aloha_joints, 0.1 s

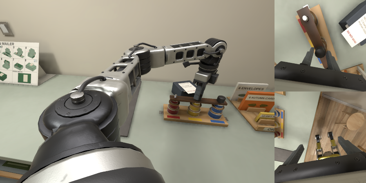R joints 130 6 -92 69 -53 105 -112, 398 14 381, 0 0 -100, 0 -100 0, 110. L joints 89 58 -83 71 -93 96 127, 507 422 129, 0 0 -100, 91 42 0, 39. Torso joints 357. Base. Head 69 33. Camera 73 83 451, 31 78 -54, 93 -36 0
[1.551, 1.016, -1.442, 1.239, -1.618, 1.675, 2.223, 0.36, 2.268, 0.105, -1.606, 1.208, -0.922, 1.838, -1.961, 1.00, 0.357, 0.000, 0.000, 0.000, 1.198, 0.570]

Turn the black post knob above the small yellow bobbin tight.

[1.540, 1.016, -1.425, 1.238, -1.625, 1.681, 2.702, 0.36, 2.268, 0.105, -1.606, 1.208, -0.922, 1.838, -1.960, 1.00, 0.357, 0.000, 0.000, 0.000, 1.197, 0.570]
